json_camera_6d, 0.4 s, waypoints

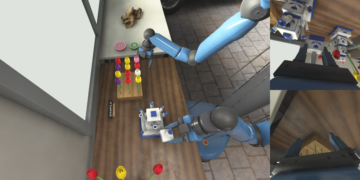R 68 -206 1018, -10 65 76, 87 42 -25, 94. L 151 193 581, -64 44 63, 15 87 -47, 49. Base. Camera 1618, -7 -48 -87
{"right": {"position": [0.068, -0.206, 1.018], "rotation": [0.480, -0.635, 0.606, 0.872, 0.424, -0.246], "gripper": 0.094}, "left": {"position": [0.151, 0.193, 0.581], "rotation": [0.756, 0.206, 0.621, 0.146, 0.872, -0.467], "gripper": 0.049}, "base": [0.000, 0.000, 0.000]}

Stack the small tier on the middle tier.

{"right": {"position": [0.068, -0.206, 1.018], "rotation": [0.480, -0.635, 0.606, 0.872, 0.424, -0.246], "gripper": 0.094}, "left": {"position": [0.113, 0.108, 0.602], "rotation": [0.779, 0.242, 0.578, 0.083, 0.874, -0.479], "gripper": 0.040}, "base": [0.000, 0.000, 0.000]}
